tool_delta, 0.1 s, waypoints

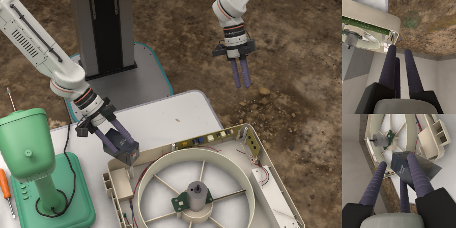R -101 1183 784, 63 67 -39, -74 37 -56, 56. L 267 1169 1003, 25 77 -59, 69 29 66, 24. Camera 1353, 2 80 60, 100 -3 0

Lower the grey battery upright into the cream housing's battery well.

R547535517455526547489 L500500500500500500500
